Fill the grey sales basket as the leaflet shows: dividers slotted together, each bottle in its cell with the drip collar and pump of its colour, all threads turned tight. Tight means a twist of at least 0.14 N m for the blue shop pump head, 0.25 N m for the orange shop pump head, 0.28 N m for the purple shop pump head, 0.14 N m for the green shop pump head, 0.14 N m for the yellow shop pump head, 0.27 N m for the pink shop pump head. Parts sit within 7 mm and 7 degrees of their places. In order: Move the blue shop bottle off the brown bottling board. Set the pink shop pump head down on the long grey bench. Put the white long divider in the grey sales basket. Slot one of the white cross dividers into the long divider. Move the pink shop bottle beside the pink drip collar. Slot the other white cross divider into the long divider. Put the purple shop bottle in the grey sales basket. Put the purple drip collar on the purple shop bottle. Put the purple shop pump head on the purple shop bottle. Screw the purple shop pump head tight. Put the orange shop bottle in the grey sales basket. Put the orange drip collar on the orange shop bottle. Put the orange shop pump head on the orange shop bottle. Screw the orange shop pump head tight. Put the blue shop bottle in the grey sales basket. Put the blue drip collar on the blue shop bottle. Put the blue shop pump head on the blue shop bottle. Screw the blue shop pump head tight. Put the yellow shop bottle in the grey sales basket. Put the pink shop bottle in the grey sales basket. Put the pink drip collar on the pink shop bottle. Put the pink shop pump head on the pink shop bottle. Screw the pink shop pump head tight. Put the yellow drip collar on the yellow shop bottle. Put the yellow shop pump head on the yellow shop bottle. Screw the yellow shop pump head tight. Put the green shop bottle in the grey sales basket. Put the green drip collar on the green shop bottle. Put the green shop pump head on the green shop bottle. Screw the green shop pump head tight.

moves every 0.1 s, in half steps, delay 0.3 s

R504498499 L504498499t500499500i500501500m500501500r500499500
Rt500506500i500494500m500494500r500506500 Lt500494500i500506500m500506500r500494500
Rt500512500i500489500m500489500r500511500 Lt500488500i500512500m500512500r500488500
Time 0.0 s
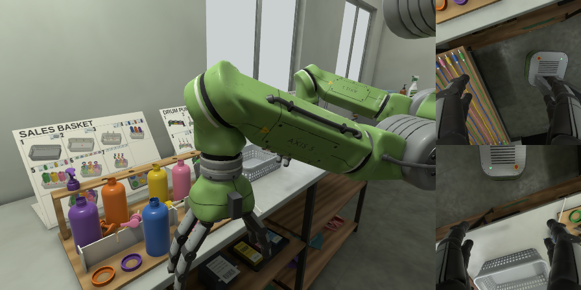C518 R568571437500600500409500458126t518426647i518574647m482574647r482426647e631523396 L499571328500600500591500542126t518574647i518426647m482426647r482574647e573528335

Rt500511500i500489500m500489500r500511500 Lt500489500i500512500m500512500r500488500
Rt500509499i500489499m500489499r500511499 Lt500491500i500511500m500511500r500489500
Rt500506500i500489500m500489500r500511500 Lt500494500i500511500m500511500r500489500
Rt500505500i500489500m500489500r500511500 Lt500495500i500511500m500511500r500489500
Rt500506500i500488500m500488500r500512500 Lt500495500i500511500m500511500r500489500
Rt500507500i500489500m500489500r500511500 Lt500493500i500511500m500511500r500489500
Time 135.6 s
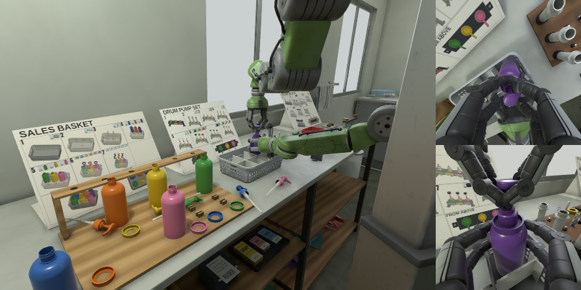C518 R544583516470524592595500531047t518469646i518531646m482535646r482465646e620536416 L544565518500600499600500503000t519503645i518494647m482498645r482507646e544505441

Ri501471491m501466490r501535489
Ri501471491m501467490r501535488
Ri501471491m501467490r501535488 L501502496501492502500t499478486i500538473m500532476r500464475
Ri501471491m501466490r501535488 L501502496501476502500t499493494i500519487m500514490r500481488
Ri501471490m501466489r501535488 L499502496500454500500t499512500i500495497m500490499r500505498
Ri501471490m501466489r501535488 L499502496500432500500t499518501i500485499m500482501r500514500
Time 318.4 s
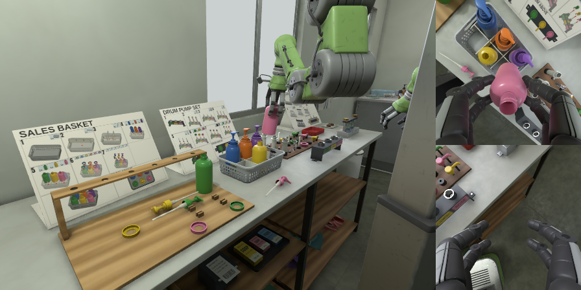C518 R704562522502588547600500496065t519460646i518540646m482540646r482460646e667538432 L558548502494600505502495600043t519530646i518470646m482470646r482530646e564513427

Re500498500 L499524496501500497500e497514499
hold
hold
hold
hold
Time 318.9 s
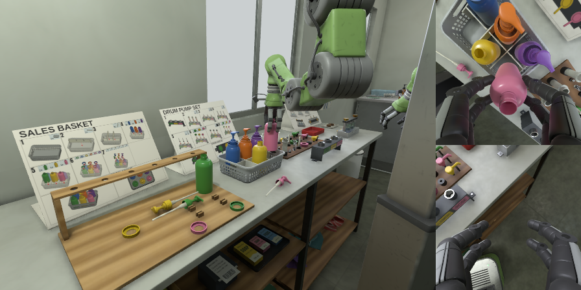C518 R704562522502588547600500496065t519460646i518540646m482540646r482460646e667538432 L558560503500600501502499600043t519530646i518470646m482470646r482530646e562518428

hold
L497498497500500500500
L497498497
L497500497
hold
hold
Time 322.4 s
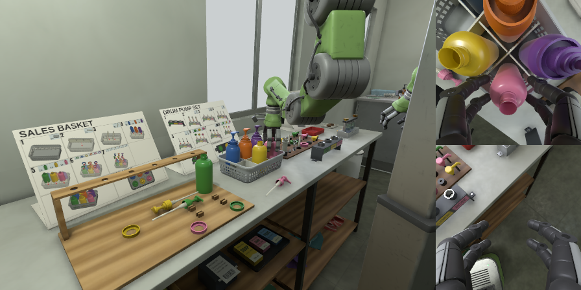C518 R704562522502588547600500496065t519460646i518540646m482540646r482460646e667538432 L558581502500600500503500600062t519539646i518461646m482462646r482539646e563527425

L499418498
L499412498
L496414508
L486426539
L472438570
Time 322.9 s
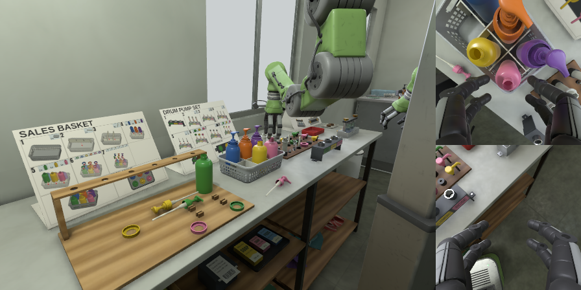C518 R704562522502588547600500496065t519460646i518540646m482540646r482460646e667538432 L558565502500600500503500600062t519539646i518461646m482462646r482539646e563522426

L459446581
L444452575
L422464543
L402476506
L394488477
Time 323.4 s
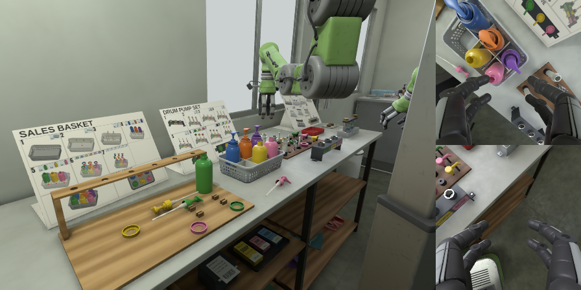C518 R704562522502588547600500496065t519460646i518540646m482540646r482460646e667538432 L549546519500600499503501600062t519539646i518461646m482462646r482539646e558504446

L391494463
L394498460
L397500463
L397500463
L397500457
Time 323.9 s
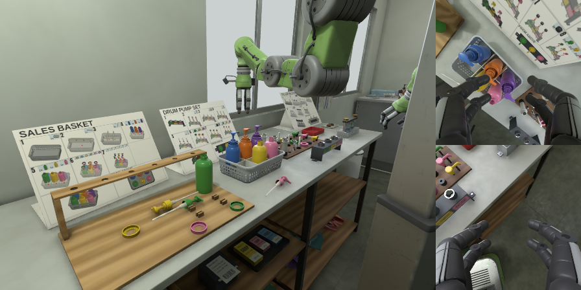C518 R704562521502588547600500496065t519460646i518540646m482540646r482460646e667538432 L521543515500600500503500600062t519539646i518461646m482462646r482539646e547501445

L402500448
L406498440
L412498432
L416498426
L423498422
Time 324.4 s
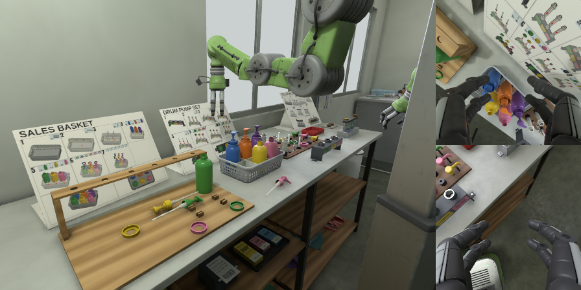C518 R704562522502588547600500496065t519460646i518540646m482540646r482460646e667538432 L496543504500600500503500600062t519539646i518461646m482462646r482539646e538500442

L427498416
L434498413
L439500407
L446498403
L455498399
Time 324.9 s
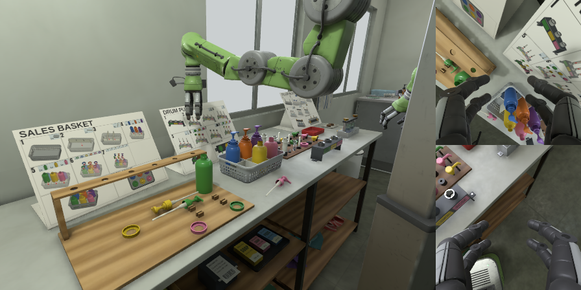C518 R704562522502588547600500496065t519460646i518540646m482540646r482460646e667538432 L472543481500600500503500600062t519539646i518461646m482462646r482539646e528499431

L464498396
L474498393
L484498391
Re500498500 L494498389e516510456
Re500496500 L507500389e520520456
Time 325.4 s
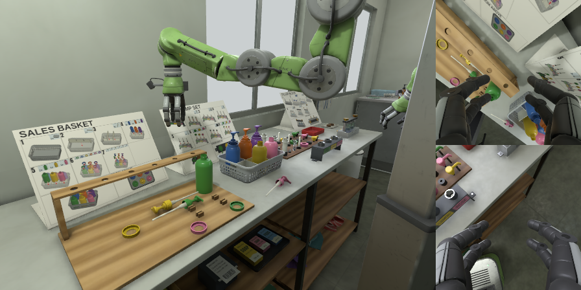C518 R704562522502588547600500496065t519460646i518540646m482540646r482460646e667538432 L460543453500600501503499600062t519539646i518461646m482462646r482539646e526499418

Re500496500 L515500390e525524459
Re500496500 L522508392e529528462
Re500496500 L528518394e534526464
L532534401
L535550409
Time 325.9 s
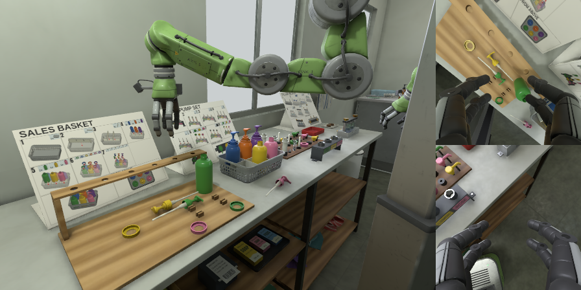C518 R704562522502588547600500496065t519460646i518540646m482540646r482460646e667537432 L461543423499600501503499600062t519539646i518461646m482462646r482539646e533504406

L539566424
L541580438
L542590451
L542596463
L540598470
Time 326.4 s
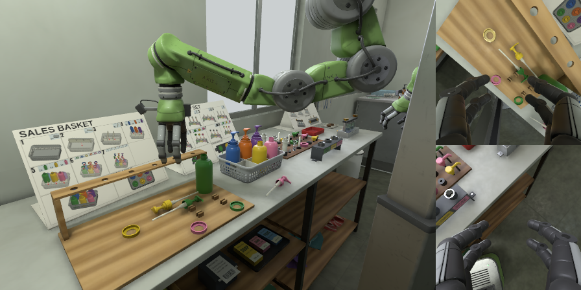C518 R704562522502588547600500496065t519460646i518540646m482540646r482460646e667537431 L471559400500600500503500600062t519539646i518461646m482462646r482539646e546514399

L539598473
L537594474500502500500
L536588476
L525568482
L514548491
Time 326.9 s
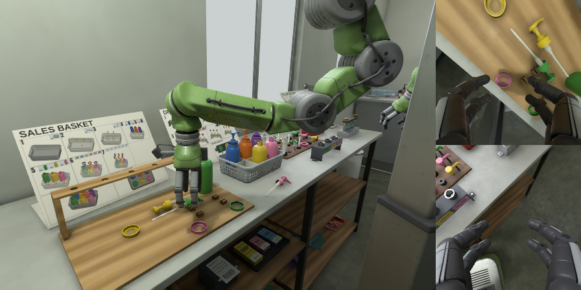C518 R704562522502588547600500496065t519460646i518540646m482540646r482460646e667537431 L482585391500600500504500600062t519539646i518461646m482462646r482539646e558526398

L505524496
hold
hold
hold
hold
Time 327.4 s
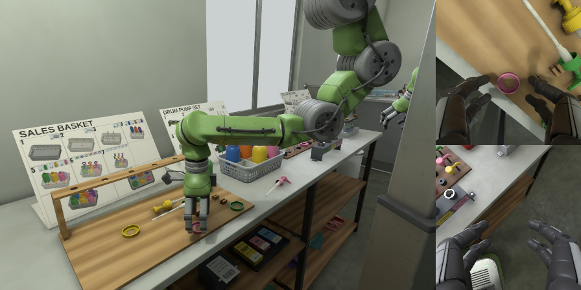C518 R704562522502588547600500496065t519460646i518540646m482540646r482460646e667537431 L485597389500600500504500600062t519539646i518461646m482462646r482539646e561530398

L502500499
L504500499
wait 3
L499500498t500495500i500505500m500505500r500494500
L499502498t500489500i500511500m500510500r500489500
Lt500496500i500506500m500506500r500494500
L500504500i500501500m500501500r500499500
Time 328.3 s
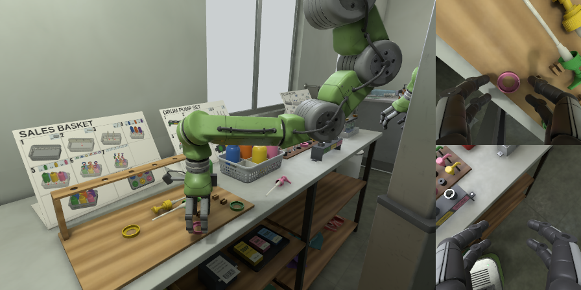C518 R704562522502588547600500496065t519460646i518540646m482540646r482460646e667537431 L486597389500600500504500600062t519539646i518461646m482462646r482539646e562530398

L500508500t500497500i500503500m500503500r500497500
L500512500t500494499i500507499m500507499r500493499
L499518498t500488498i500516497m500516497r500483497
L499520498t500498500i500502500m500501500r500499500
L499514498t500496500i500505500m500505500r500495500
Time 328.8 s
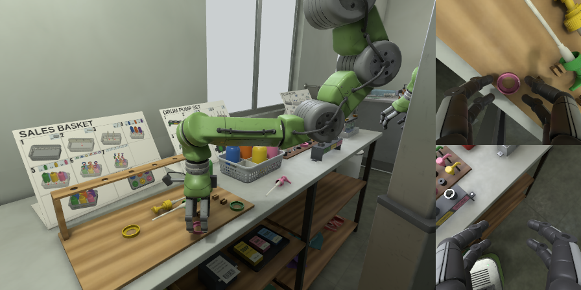C518 R704562522502588547600500496065t519460646i518540646m482540646r482460646e667537431 L486598389500600500504500600050t519533646i518467646m482468646r482532646e562530398

Lt500504502i500493502m500493502r500507502
Lr500506501
Li500494501r500507501
L502502499500498500500t500498500i500501501m500502501r500499501
Lt500492500i500509500m500509500r500491500
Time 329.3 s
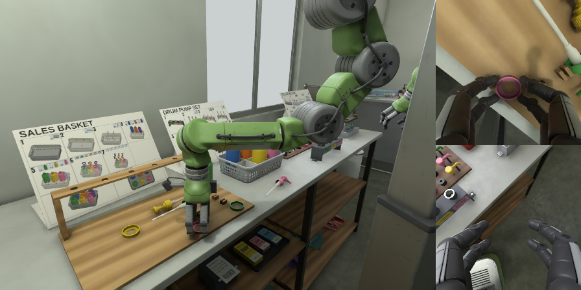C518 R704562522502588547600500496065t519460646i518540646m482540646r482460646e667537431 L485601389500600500504500600035t519526646i518475646m482475646r482524646e561531398

Lt500488500i500511500m500512500r500489500
L500504500t500489500i500512500m500501500r500488500
Lt500499499i500502499m500504498r500499499
Lt500497497i500507497m500511496r500494497
Lt500494496i500512495m500517494r500490495
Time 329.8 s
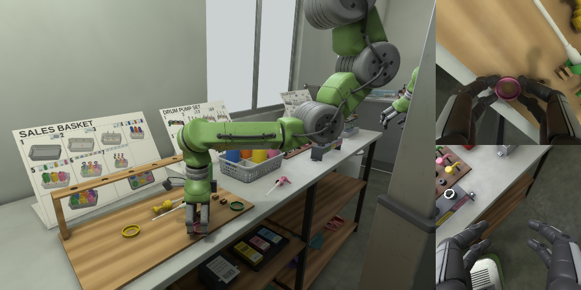C518 R704562522502588547600500496065t519460646i518540646m482540646r482460646e667537431 L485601389500600500503500600026t519520647i518478647m482475648r482522647e561531398

Li500513496m500516496r500489497
L500498500m500514496
L498478501i500511497
L492454503500502500500r500489497
L480428503500506500500t499497500i500506499m500508498r500492498
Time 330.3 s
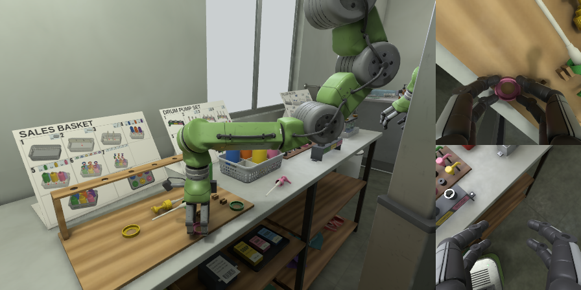C518 R704562522502588547600500496065t519460646i518540646m482540646r482460646e667537431 L485601389500600500503500600024t519519646i518479646m482476647r482522646e561531398

L469410503500510500500t499496499i500508498m500509497r500490497
L465402504500510500500t499494498i500509497m500511497
L464400507502510499500t499493498i500510497m500512497r500488497
L462402514501512497500r500488496
L461404523499512498500
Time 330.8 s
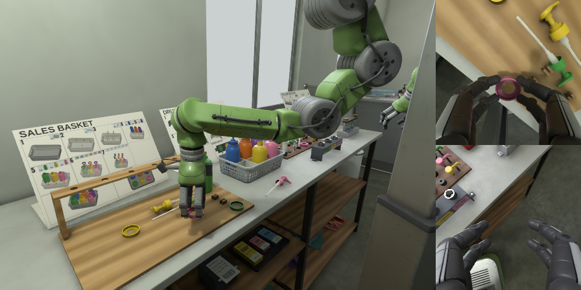C518 R704562522502588547600500496065t519460646i518540646m482540646r482460646e667537431 L480584390499600499508501600025t519520646i518479646m482477646r482523646e556525398

L464412543500512500500
L469424562500514500500t500496499i500506499m500508498r500492498
L476446581500514500500
L483466593502512499500i500506498
L488482602502512499500t500495498i500508497m500509497r500491497
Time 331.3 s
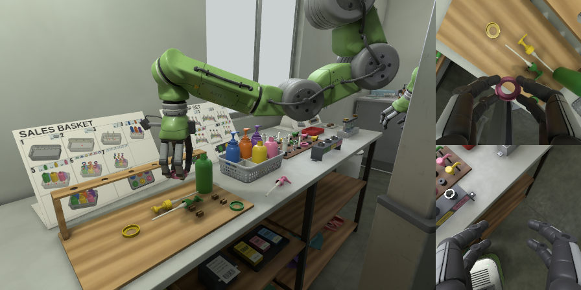C518 R704562522502588547600500496065t519460646i518540646m482540646r482460646e667537431 L471559398499600500519500598024t519519646i518479646m482477647r482522646e545513399

L491492605502512499500t499494498i500509497m500510497r500490497
L498498605502510499500t499493498i500510497m500511497r500489497
L504500605503510501500m500512497r500488496
L512500602503512501500
L520500601502512499500e493490534
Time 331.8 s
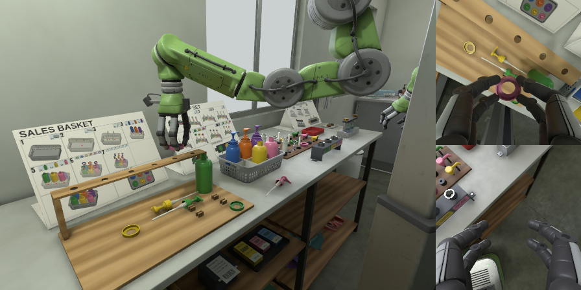C518 R704562522502588547600500496065t519460646i518540646m482540646r482460646e667537431 L467552425500600499531501595024t519520646i518479646m482477647r482523646e537510407

L528500600502510499500
L535498598503510501500
L543500595503512501500
L549498593503510501500
L555500588502510499500
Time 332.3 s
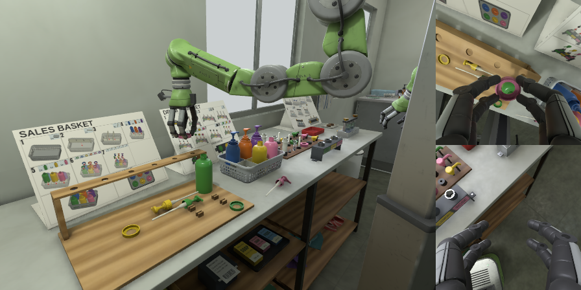C518 R704562522502588547600500496065t519460646i518540646m482540646r482460646e667536431 L471552454501600499540501592024t519519646i518479646m482477647r482522646e535509417

L560500584502510499500
L569500579503510501500
L576498575503512501500
L582498568502512499500
L586498560502510499500
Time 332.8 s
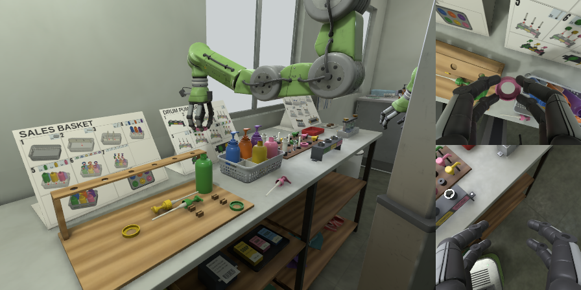C518 R704562522502588547600500496065t519460646i518540646m482540646r482460646e667536431 L484552477500600499549501587024t519519646i518479646m482477647r482522646e537509425

L591498552502510499500t500495498i500508498m500510497r500490497
L595500544499512498500t500496498i500506498m500508498r500492498
L595498540499512498500t500495498i500507498m500509497r500491497
L598500537502510499500t499496499i500506498m500508498r500492498
L601504532502510499500
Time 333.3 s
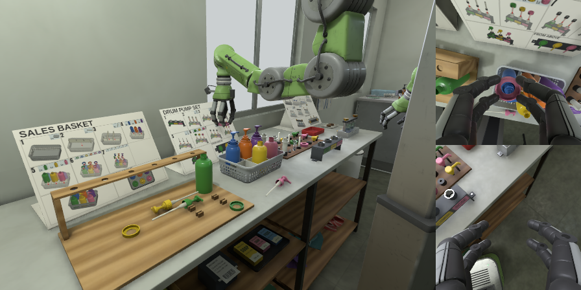C518 R704562522502588547600500496065t519460646i518540646m482540646r482460646e667536431 L510552497499600500558501581024t519519646i518479646m482477647r482522646e547510432

L601508525501512497500t499495498i500508497m500509497r500490497
L600520511501512497500t500495498i500506498m500508498r500491497
L596534495502510499500
L585544482500508500500i500507498m500509497r500490497
L573546478499508498500m500508498r500492498
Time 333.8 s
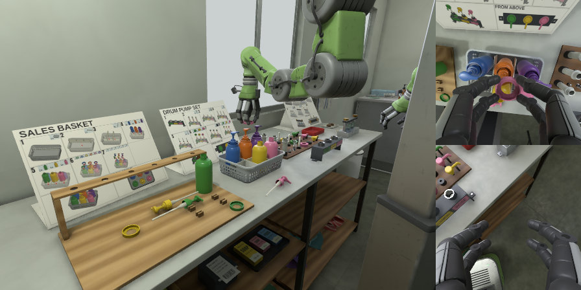C518 R704562522502588547600500496065t519460646i518540646m482540646r482460646e667536431 L538554506499600500567500574024t519520646i518479646m482477647r482523646e557513433

L551542482501506497500
L528534488501504497500
L511518494
L501506497
hold
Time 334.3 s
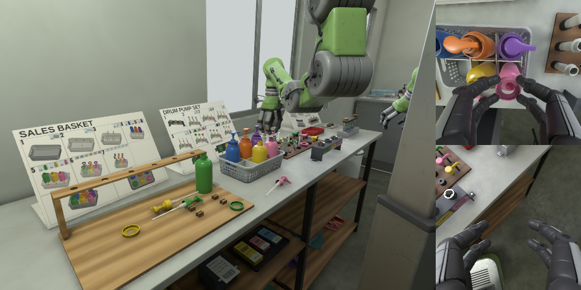C518 R705562522502588547600500496065t519460646i518540646m482540646r482460646e667536431 L557565502499600500572500569024t519519646i518479646m482476647r482522646e562521427

hold
hold
L499498496
L499502496
L499508496
L499512498
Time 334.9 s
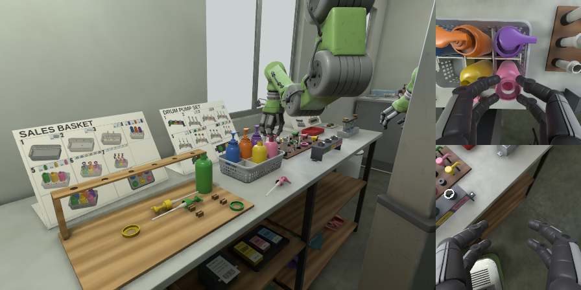C518 R704562522502588547600500496065t519460646i518540646m482540646r482460646e667536431 L558567502500600500572500569024t519519646i518479646m482476647r482522646e562521427

L499514498
L501516496
L501514496
L499514498
L499514498
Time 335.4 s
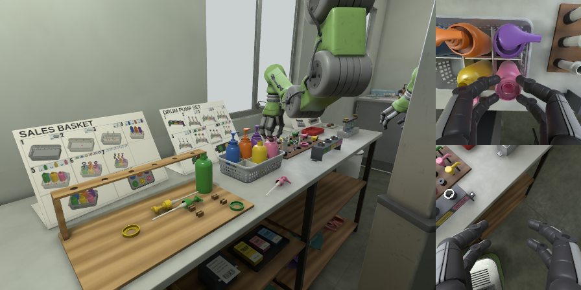C518 R704562522502588547600500496065t519460646i518540646m482540646r482460646e667536431 L558570502500600500572500569024t519519646i518479646m482476647r482522646e562523426

L499510498
L499504498501500502500
Lm500509498r500490497
Li500509498m500510498r500489497
Lt499494498i500510497m500512497r500488496
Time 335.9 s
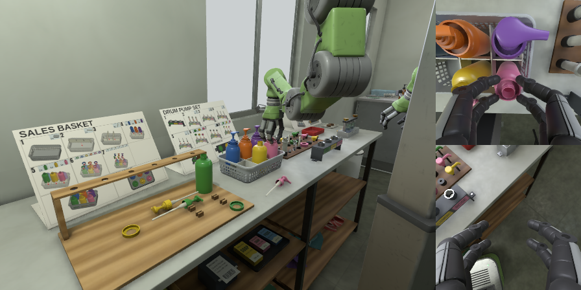C518 R704562522502588547600500496065t519460646i518540646m482540646r482460646e667536431 L558573502500600500572500569024t519519646i518479646m482476647r482522646e563524426

Lt500497500i500505499m500506499r500494499
Lt500501500i500499500m500500499r500501500
Lm500499500
Lt500502500i500498500m500498500r500502500
Lt500502500i500498500m500498500r500502500
Lt500503500i500497500m500497500r500503500
Lt500506500i500495500m500496500r500505500
Lt500506500m500498499r500504500
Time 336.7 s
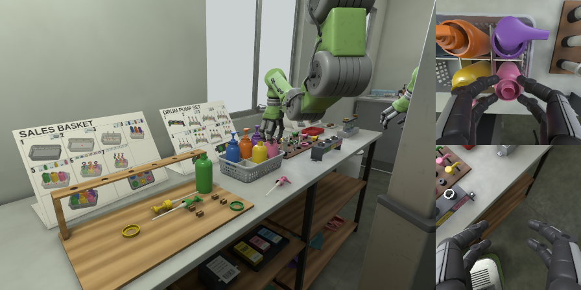C518 R704562522502588547600500496065t519460646i518540646m482540646r482460646e667536431 L558573502499600500572500569028t519521646i518477646m482474647r482524646e563524426

Lr500502500
hold
L499486498
L501466496
L519462482
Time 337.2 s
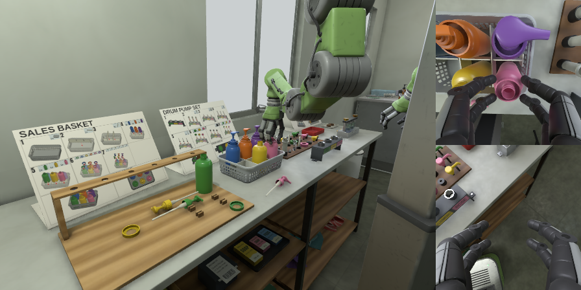C518 R704562522502588547600500496065t519460646i518540646m482540646r482460646e667536431 L558574502499600500572500569040t519528646i518472646m482471646r482529646e563524426

L549474459
L567486444
L571494438
L562500448
L544502463
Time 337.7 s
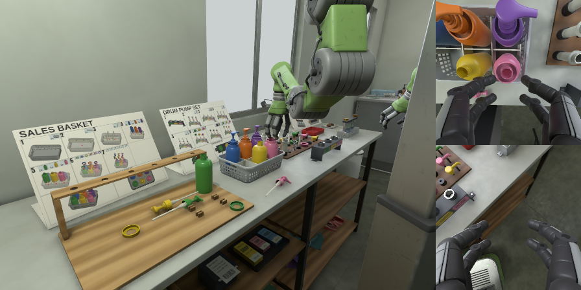C518 R704562522502588547600500496065t519460646i518540646m482540646r482460646e667536431 L567567495499600501572500569041t519528646i518472646m482471646r482529646e565523419

L524502478
hold
L501500497
hold
hold
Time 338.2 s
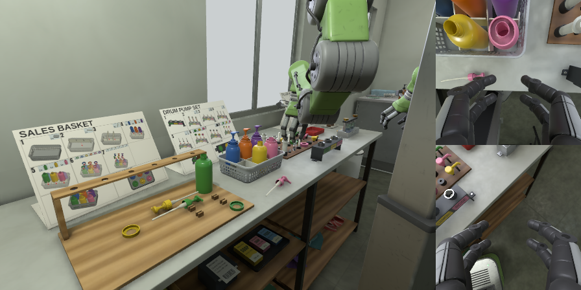C518 R704562522502588547600500496065t519460646i518540646m482540646r482460646e667536431 L577567486499600500572501569041t519528646i518472646m482471646r482529646e566524412

hold
L499498496
hold
hold
B500501501
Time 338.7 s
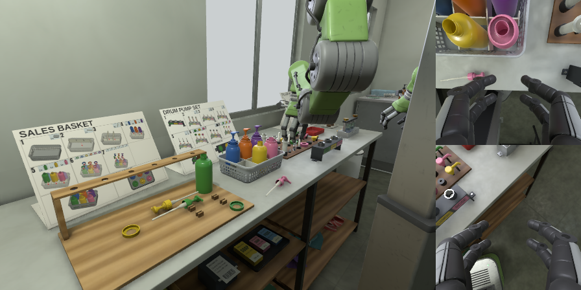C518 R704562522502588547600500496065t519460646i518540646m482540646r482460646e667536431 L577567486499600500572500569041t519528646i518472646m482471646r482529646e566524412

B497507511
B491517528
B486527545
B484532553
B484532552
B487526542
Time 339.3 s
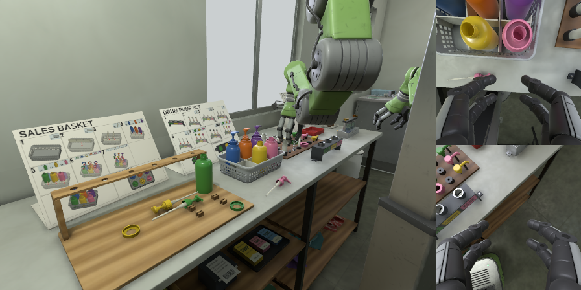C518 R690563524497588547600501504065t519460646i518540646m482540646r482460646e657536430 L565567479499600500567501574041t519528646i518472646m482471646r482529646e559524403

B493515524
hold
hold
L512500509
hold
